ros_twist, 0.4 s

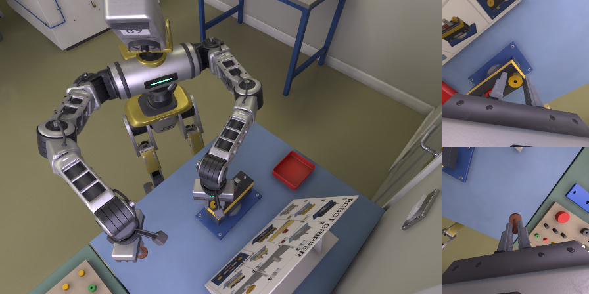R 588 -245 193, 0 0 -100, 90 -44 0, 11. L 541 -4 135, 0 0 -100, -49 -87 0, 35. Base. Camera 887 -154 965, -52 26 -81, 44 90 0

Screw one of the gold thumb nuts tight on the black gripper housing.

right_twist: {linear: {x: 0.000, y: 0.000, z: 0.000}, angular: {x: 0.00, y: 0.00, z: 0.00}}
right_gripper: {position: 0.006}
left_twist: {linear: {x: 0.001, y: 0.001, z: 0.000}, angular: {x: 0.00, y: 0.00, z: 2.25}}
left_gripper: {position: 0.035}
cmd_vel: {linear: {x: 0.000, y: 0.000}, angular: {z: 0.000}}
